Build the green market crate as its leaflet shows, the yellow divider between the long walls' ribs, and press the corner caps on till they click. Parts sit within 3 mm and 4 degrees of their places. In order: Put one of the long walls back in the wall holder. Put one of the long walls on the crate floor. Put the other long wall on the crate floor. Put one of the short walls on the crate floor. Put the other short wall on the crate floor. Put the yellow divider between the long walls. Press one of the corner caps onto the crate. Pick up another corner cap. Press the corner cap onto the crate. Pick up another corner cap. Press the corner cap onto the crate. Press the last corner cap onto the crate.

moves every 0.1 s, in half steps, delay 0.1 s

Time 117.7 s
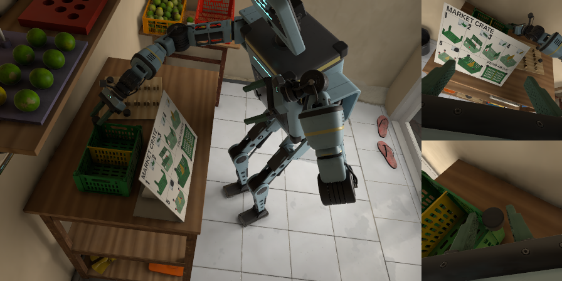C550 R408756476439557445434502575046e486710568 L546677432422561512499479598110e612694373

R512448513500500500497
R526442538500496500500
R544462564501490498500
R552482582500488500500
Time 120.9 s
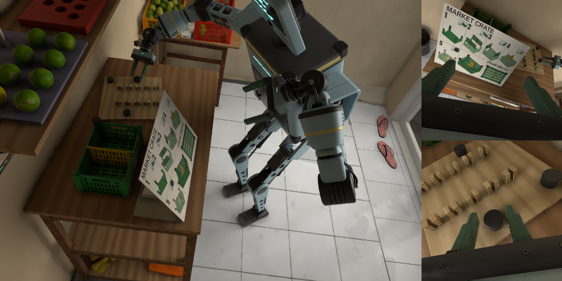C550 R434777572475558423405501532043e515709632 L546677432422561512499479598110e612694373

R500516500
R500506500
hold
R500500500500500500460
R500500500500500500460
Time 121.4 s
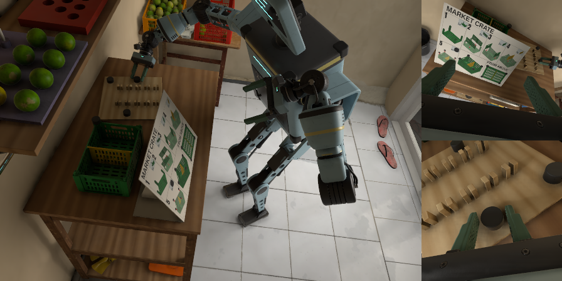C550 R434780572475558423405501532043e513711630 L546677432422561512499479598110e612694373

R500500500500500500460
R500500500500500500490
R500500500500500500490
R500500500500500500490
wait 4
R500474500
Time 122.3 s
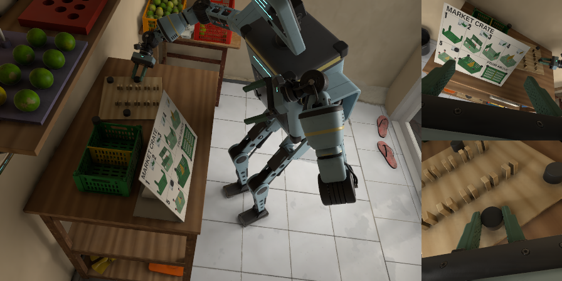C550 R434780572475558423405501532033e513711630 L546677432422561512499479598110e612694373

R500446500
R501418496
R502406488500498500500
R504402472500496500500
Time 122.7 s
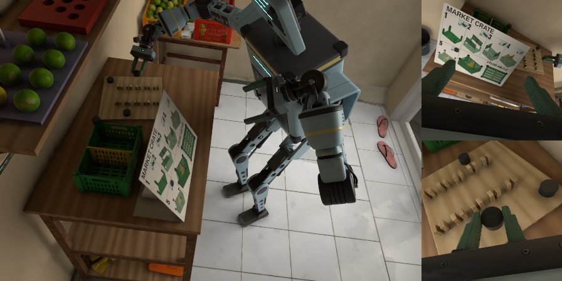C550 R434768571475558423405501532033e515706633 L546677432422561512499479598110e612694373

R509410454500492500500
R515426433500488500500
R517446416498486499500
R517468404498484499500
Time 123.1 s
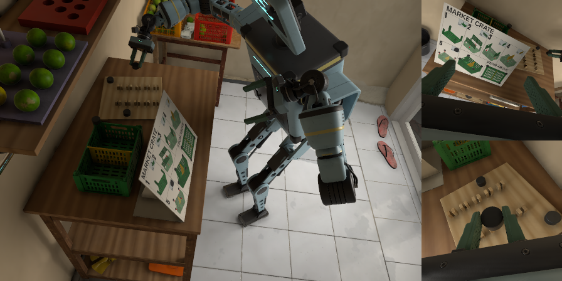C550 R437750560480559422403500525033e517701635 L546677432422561512499479598110e612694373

R519484398500482500500e461508466
R521496394500482500500
R521502394500482500500
R520506396500482500500
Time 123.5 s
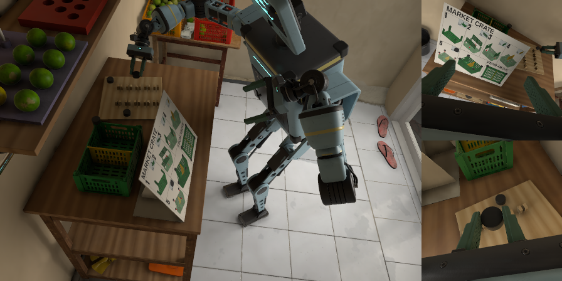C550 R441747538490558419401501512033e509703628 L546677432422561512499479598110e612694373

R520504396499484502500
R520506396500484500500
R522506397500482500500
R520504396500482500500e460510431
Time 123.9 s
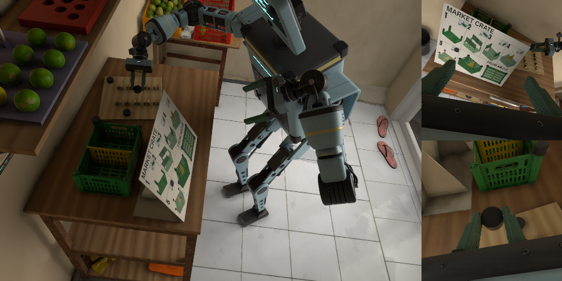C550 R446748516501558419400501500033e500707617 L546677432422561512499479598110e612694373

R520504396500482500500e461506428
R519504398500484500500
R520506403500484500500
R518502419499486502500
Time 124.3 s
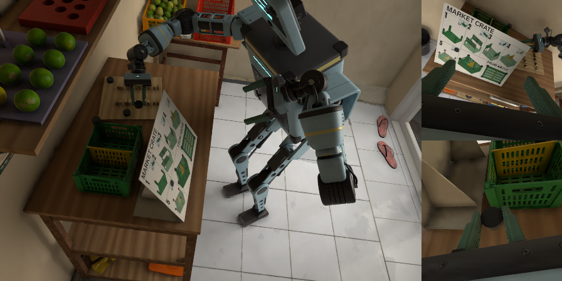C550 R451749494512558419401501486033e492710601 L546677432422561512499479598110e612694373

R513502443499490502500
R507502471
hold
hold
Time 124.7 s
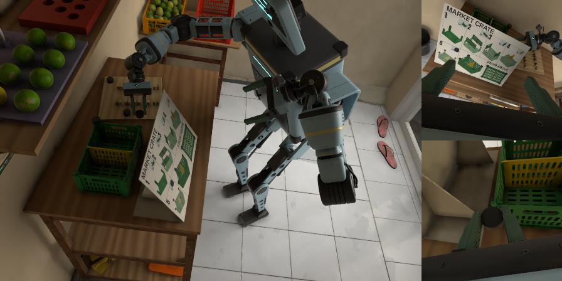C550 R453750483516558420402500480033e489712590 L546677432422561512499479598110e612694373

hold
R503500475
R505502453501500498500
R505510446
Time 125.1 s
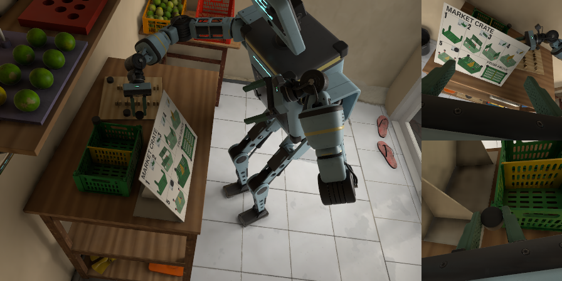C550 R453750480516558420402501480033e488712588 L546677432422561512499479598110e612694373

R503518458
R502518477500500500500
R500514494
R500512500
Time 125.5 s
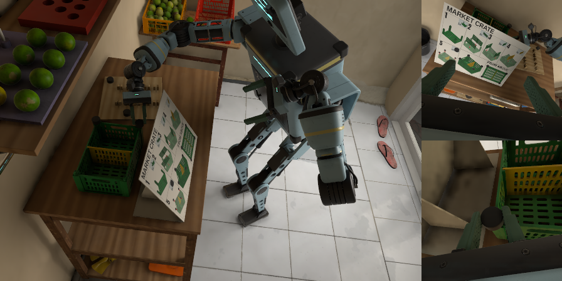C550 R454753473517558420402501480033e487713580 L546677432422561512499479598110e612694373

R502512501
R500510500
hold
hold
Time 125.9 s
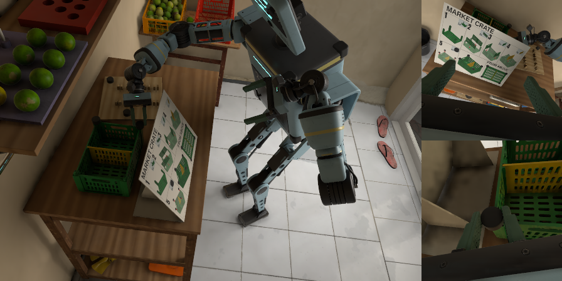C550 R454755472517558420402501480033e487715580 L546677432422561512499479598110e612694373

hold
R500504500
R500510500
R501514498
R501518498
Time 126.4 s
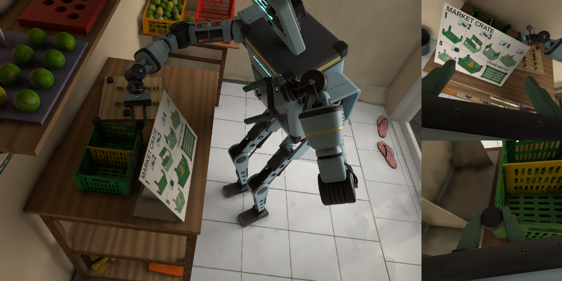C550 R454756472517558420402501480033e488715580 L546677432422561512499479598110e612694373

hold
hold
R500510500
R500504500
R500498500
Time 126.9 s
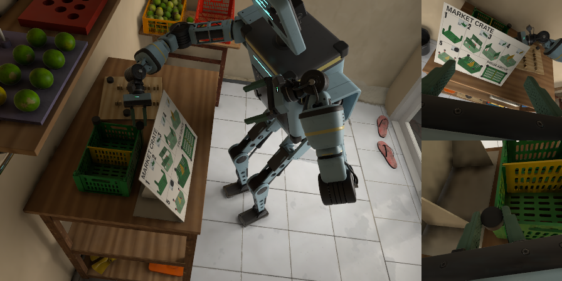C550 R454756472517558420402501480033e488715580 L546677432422561512499479598110e612694373

R500492500
hold
hold
hold
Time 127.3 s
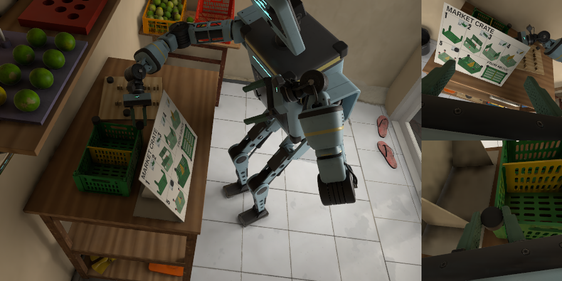C550 R454756472517558420402502480033e487715580 L545677432422561512499479598110e612694373

hold
R499500502
R499502502500500500513
R499502502
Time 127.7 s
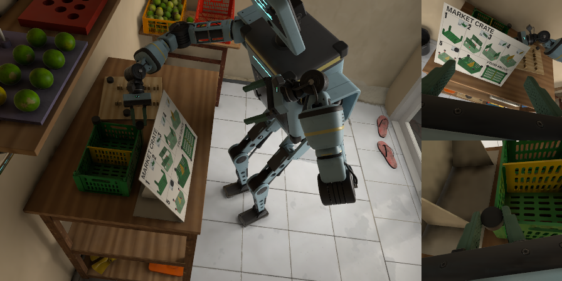C550 R454756473517558420402502480035e488715580 L546677432422561513499479598110e612694373

R500502500
hold
hold
hold
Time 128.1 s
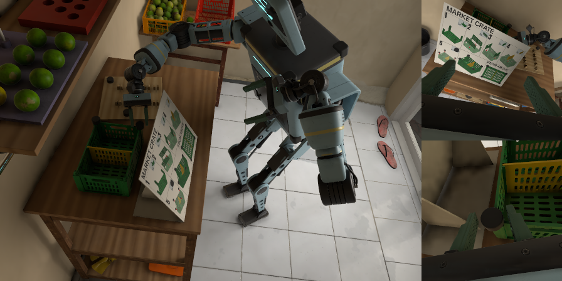C550 R454756472517558420402502480046e487715580 L546677432422561512499479598110e612694373

R500474506
R496450516500502500497
R483446540499510502500e499464542
R470466568498518499500
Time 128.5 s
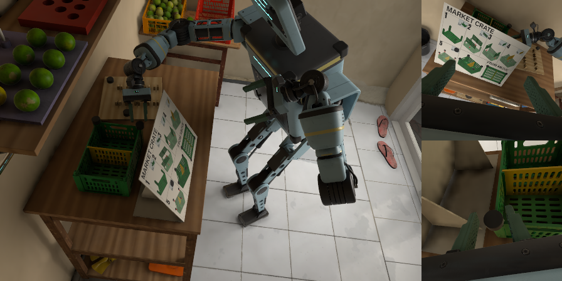C550 R453749475516558420402501482043e487712582 L546677432422561513499479598110e612694373

R459490587498524499500
R455514592498528499500
R453524596497530501500
R453526596497530501500
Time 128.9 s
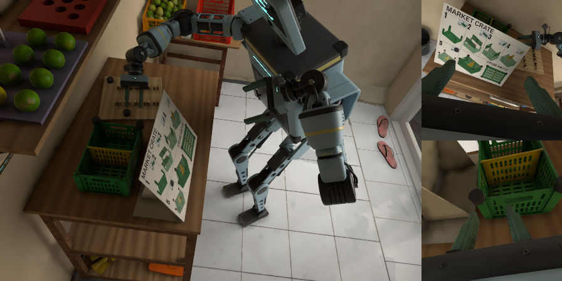C550 R444748493500558418400501501043e490709597 L546677432422561513499479598110e612694373

R453526596500530500500
R452524597500530500500
R452526597497530501500e530494552
R452526597497530501500
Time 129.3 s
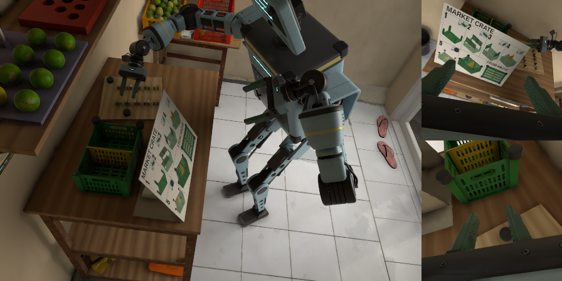C550 R434753514482557420403501523043e497709611 L546677432422561513499479598110e612694373

R452526597500530500500
R452524597500530500500
R452526599499530502500
R454524600499530502500
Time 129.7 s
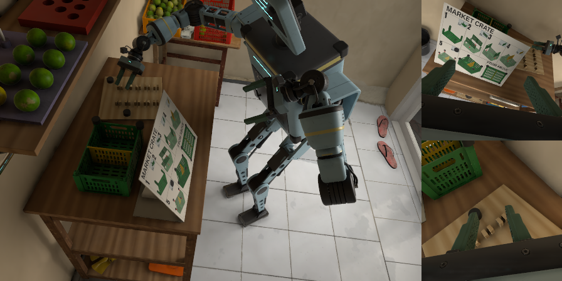C550 R423759535464556426410501544043e502709619 L546677432422561513499479598110e612694373

R454524598497530501500
R454524598497532501500
R453526602500532500500
R455524596500528500500
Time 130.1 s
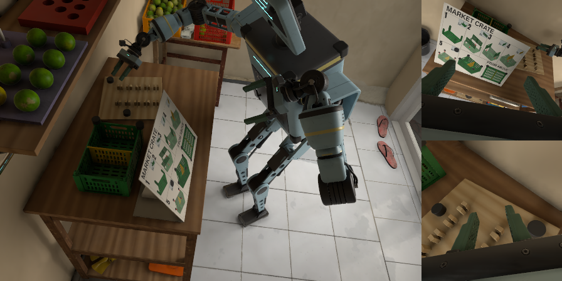C550 R413764556447555435423501563043e507710624 L546677432422561513499479598110e612694373

R464520578499524502500
R474516557499518502500
R486506531500510500500
hold
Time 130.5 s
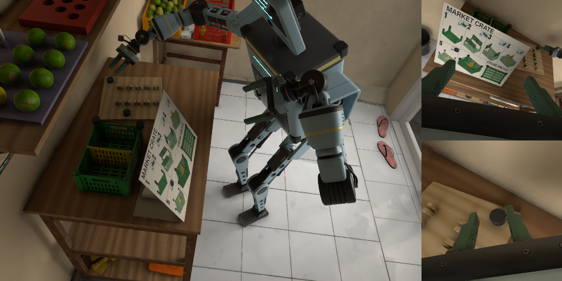C550 R406768572438555444434501575043e509711626 L546677432422561512499479598110e612694373

hold
hold
R491516490
R481532482
